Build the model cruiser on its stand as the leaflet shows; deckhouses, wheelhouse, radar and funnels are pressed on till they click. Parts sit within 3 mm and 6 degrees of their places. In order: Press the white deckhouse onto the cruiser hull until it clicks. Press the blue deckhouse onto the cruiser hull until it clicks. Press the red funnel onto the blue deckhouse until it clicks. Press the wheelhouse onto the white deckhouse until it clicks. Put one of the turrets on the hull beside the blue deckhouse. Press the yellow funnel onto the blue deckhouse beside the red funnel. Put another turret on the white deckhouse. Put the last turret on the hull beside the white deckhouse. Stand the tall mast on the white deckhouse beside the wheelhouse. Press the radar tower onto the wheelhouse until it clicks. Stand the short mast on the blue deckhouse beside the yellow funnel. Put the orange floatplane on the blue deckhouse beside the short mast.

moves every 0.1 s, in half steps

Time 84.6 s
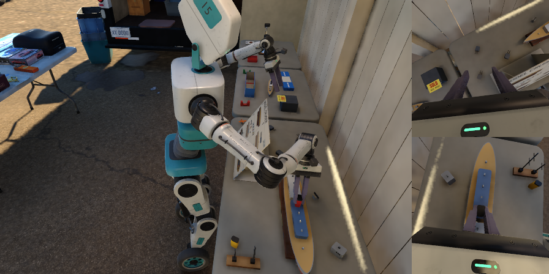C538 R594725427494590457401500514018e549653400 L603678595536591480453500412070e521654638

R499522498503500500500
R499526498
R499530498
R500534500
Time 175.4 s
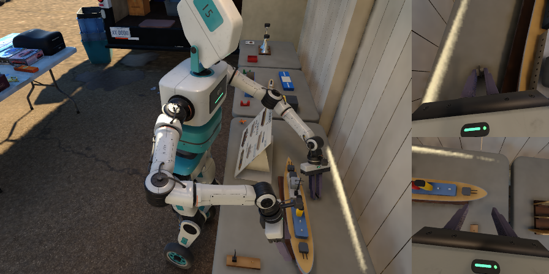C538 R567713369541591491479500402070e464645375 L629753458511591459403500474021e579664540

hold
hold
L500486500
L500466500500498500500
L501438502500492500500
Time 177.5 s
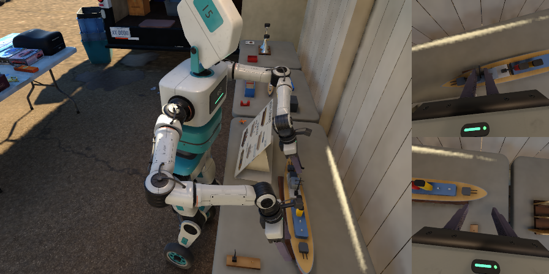C538 R567713369541591491479499402070e464645375 L601713461541591492479501402021e585636542

L470516448500480500500
L481522467497490500500
L492520486
L499512496
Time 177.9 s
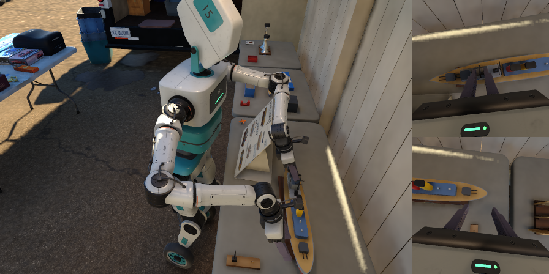C538 R567713369541591491479499402070e464645375 L598716455542590494486500401021e581639532

L500506500
R499500498
hold
hold
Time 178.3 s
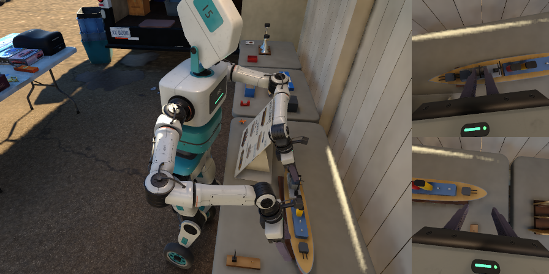C538 R567713369541591491479500402070e464645375 L598717455542591494485500401021e581639532

L503502500501498502500
L503504500
L500506500
L500506500
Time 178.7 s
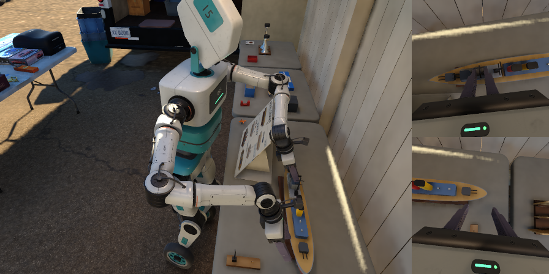C538 R567713369541591491479500402070e464645375 L598718455541591494486500401021e581640532

L500506500
L500508500
L500510500
L501512502
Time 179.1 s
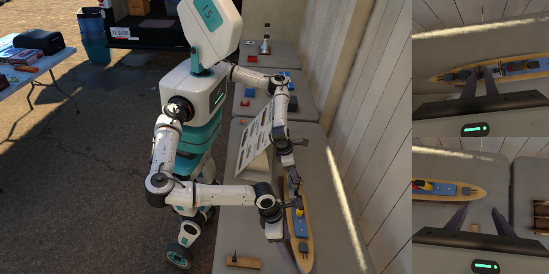C538 R567713369541591491479500402070e464645375 L598720455541591494486500401021e581641531

L501512502
L501514502
L501518502
L501524502e497504492
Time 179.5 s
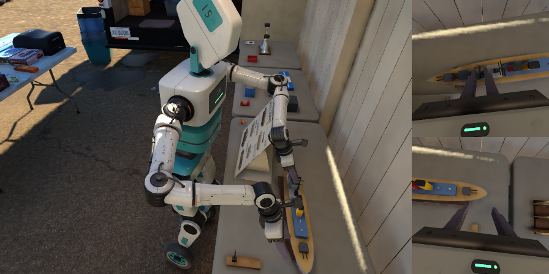C538 R566712369541591491479499402070e464645375 L598720455542590494486500401021e581641531

L501528502
L500532503
L501536502502500503500
L501542502
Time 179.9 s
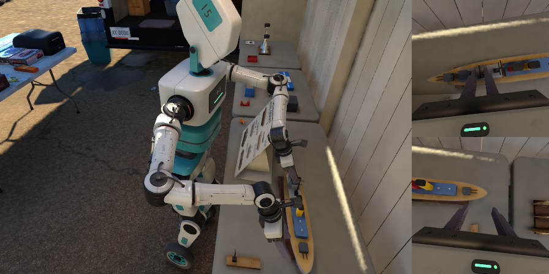C538 R566712369541591490479499402070e464645375 L598720455543590494486500401021e580640530

L501546502
L502552503
R505506496 L503506498501500502500
L503504500501500504500
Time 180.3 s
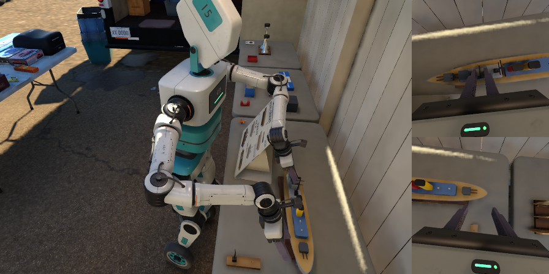C538 R567713369541591491479500402070e464645375 L598720455543590495486501401021e580640530

hold
hold
hold
hold
L501502502501500502500
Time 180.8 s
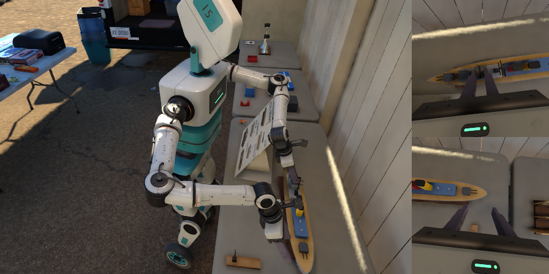C538 R567713369541591491479500402070e464645375 L598720455543590494486500401021e581640531

L501498502
hold
hold
L501498502501500502500
Re498508501
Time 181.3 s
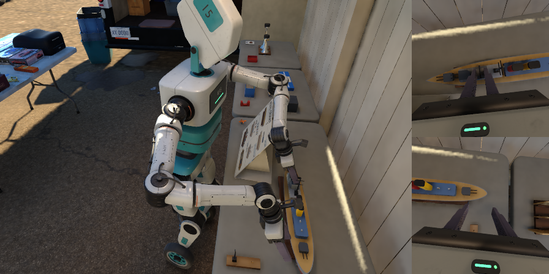C538 R567713369541591491479500402070e464645375 L598720455542590494486500401021e581640531

Re500520503
Re501528504
Re499532506
Re502532506
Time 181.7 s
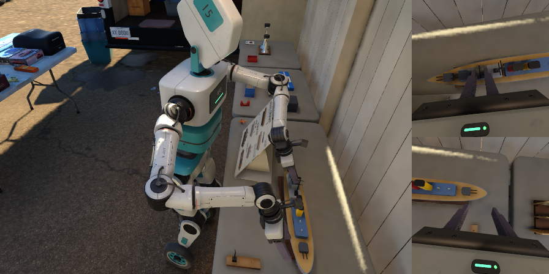C538 R567713369541591491479500402070e464650376 L598720455542590494486500401021e581640531

R501500502e500532507
Re501534509
Re503538510
Re504540512
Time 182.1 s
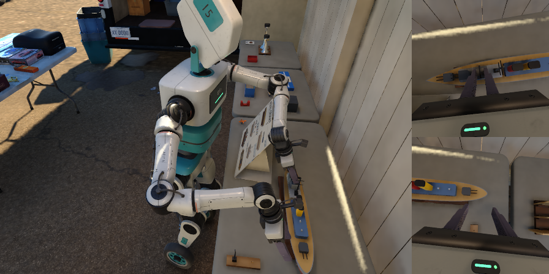C538 R567713369541591491479500402070e464658378 L598720455542590494486500401021e581640531

Re505540514
Re509542516
Re511546519
Re510540517
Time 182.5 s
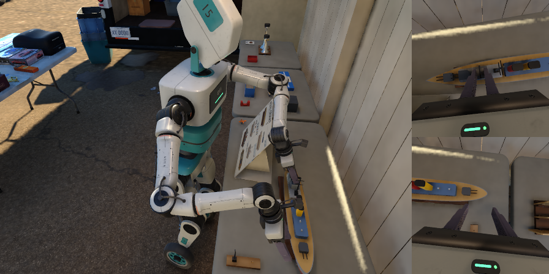C538 R567713369541591491479500402070e466667382 L598720455542590494486500401021e581640531

hold
R500500500
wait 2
L501498502501500502517
R497500500 L498496501
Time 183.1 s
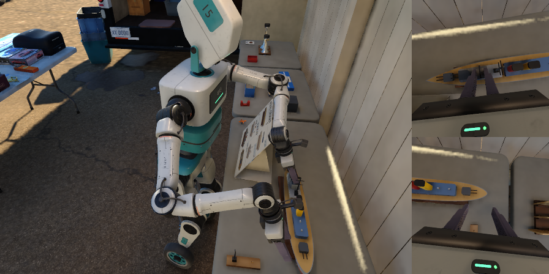C538 R567713369541591491479500402070e466670383 L598720455542590494486500401021e581640531

R488502494 L494484502
R473504487503500498500 L489468505
R449510477507500490500 L483452517
R432514470510500483494 L485444531
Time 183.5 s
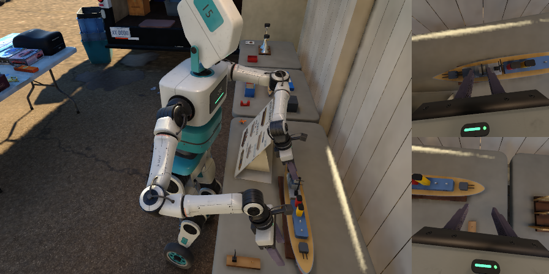C538 R561714366544590493479503402070e458667382 L596714457542591494486500401038e582637533

R436510477510500483500e397418490 L499458540500502500500
R453504487508502484500e427396488 L513484542501504502500
R461504491508502487500e452362488 L520498542501504502500
R466508497508498487500e492334489 L520498542500504500500
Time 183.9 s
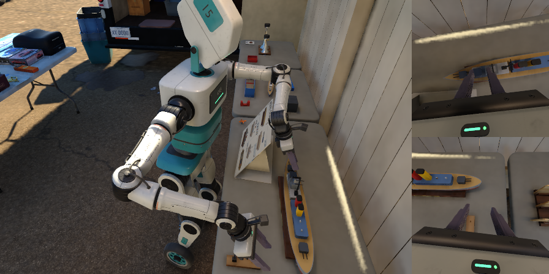C538 R548716362556583499479513403064e440644379 L598708467541591493483500401038e585633542

R459508498505498486491e510344500 L522494548500506500500
R444508494500502490500e499390513 L529496558501508502500
R432508495499504491500e481438518 L531498564501508502500
R426514514496500501491 L535498573500510500508
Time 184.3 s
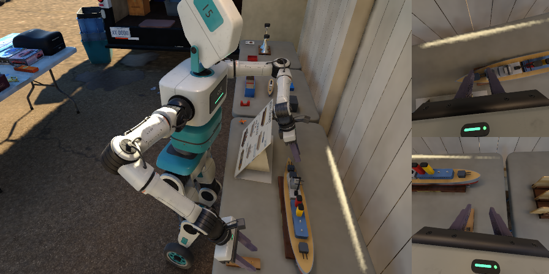C538 R535718362561579499479514403047e440618381 L605707480541591491477500403038e588631557

R418520537491496514500 L544498584500512500500
R416524558488492524500 L549500595500512500514
R423528568487488529500 L550502597500512500500
R442534564492488526500 L551500594500514500517e476494601
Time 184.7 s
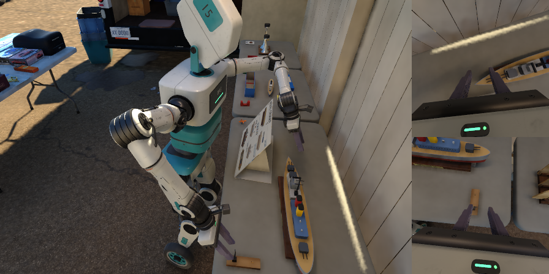C538 R519723372549587494484503401046e449599385 L614707498540591487469500405052e586631580

R464542553496490518500 L551500594501514502500
R483542534 L548500594503514500507
R499532516501498504500 L549500595502512499500
R504518502 L549500595500512500504
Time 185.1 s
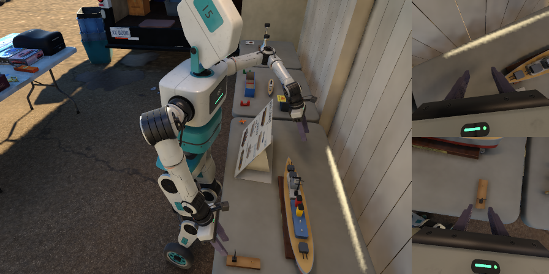C538 R515731380541591495488499401046e468597385 L626707522538591483458500409070e579632601

R503506498500500500500 L549502595500514500500e457504568
L549504595500514500500e457504560
L548506594500514500500e462504547
L545512586500510500500
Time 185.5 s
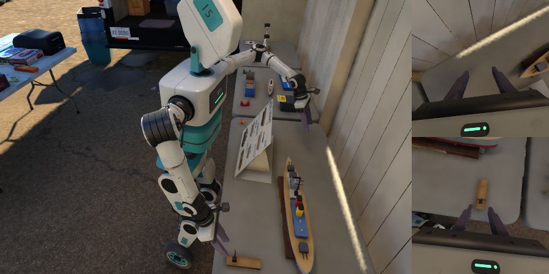C538 R515732380542591494488500401046e468598385 L637708542535591479449499414070e569633615

L538514574502506499500
L527516555502504499500
L515516531
L508514514
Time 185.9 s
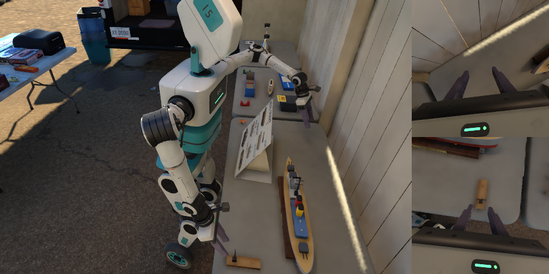C538 R515732380542591494488500401046e468598385 L642712553535591478447500415070e566634619

hold
hold
hold
R508512497500498500491 L500500500
R515526494
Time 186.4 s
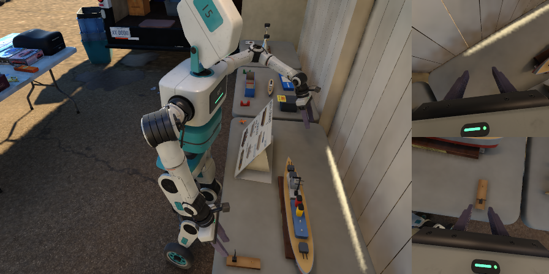C538 R516732380542591495488499401046e469599384 L642712553535591478447500415070e566635619

R524548492500498500500
R531562495500496500500
R528562497
R523550498
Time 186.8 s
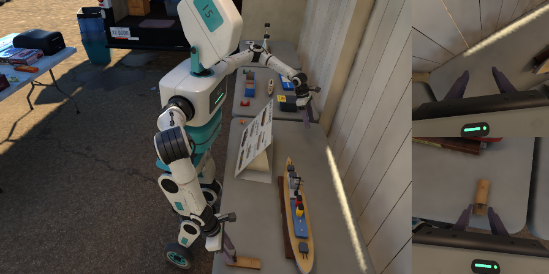C538 R522745379541591496491500400046e477610380 L642712553535591478447500415070e566635619

R517534500
R512522499
R506510498
hold
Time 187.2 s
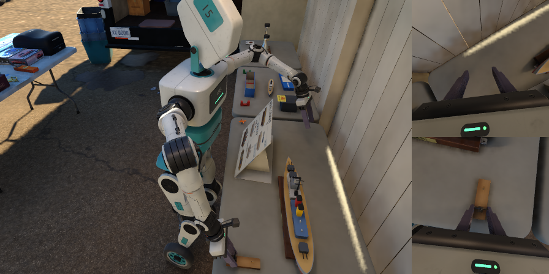C538 R525750378542591496491500400037e480616379 L642712553535591478447500415070e566635619

R500500500
R500500500502500499472
hold
hold
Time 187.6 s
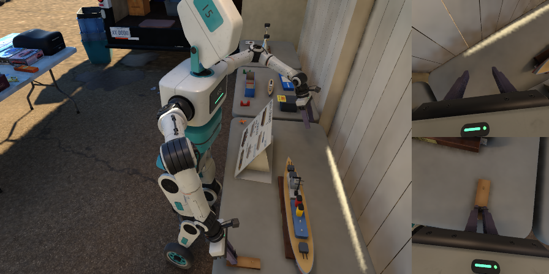C538 R525750378542591496491500400014e479616378 L642712553535591478447500415070e566635619

hold
hold
R500500500500500500495
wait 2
R500486500
R500468500
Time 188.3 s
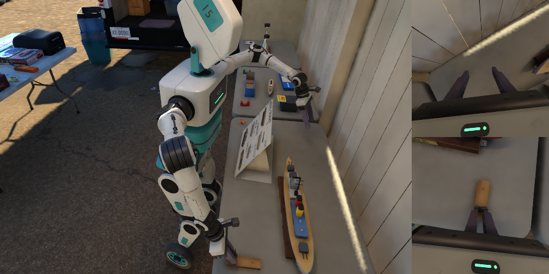C538 R525749378542591496491500400014e478615379 L642712553535591478447500415070e566635619

R505442504500494497500
R512422506501486494500
R521424512503478490500
R531436515505472486500
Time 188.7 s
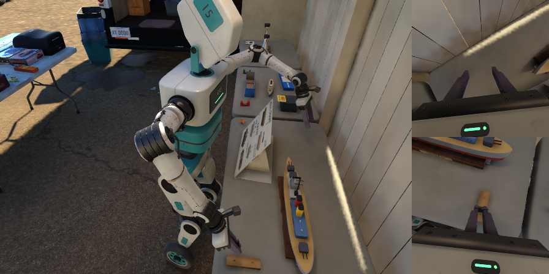C538 R528733380547588503503502400014e464606380 L642712553535591478447500415070e566635619

R540448518506468484500
R548456522507468483500
R556462526507468483500
R559468527507468483500
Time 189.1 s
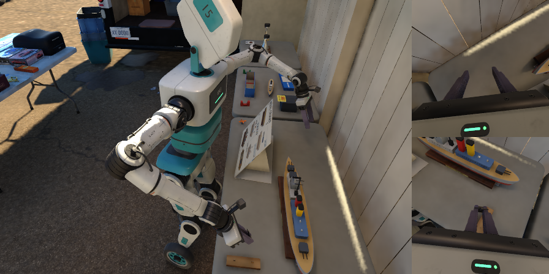C538 R539723385555581520528505404014e443621379 L642712553535591478447500415070e566635619

R559476527506468484500
R559480527504468485500
R555486525501468487500
R555492525500468490500
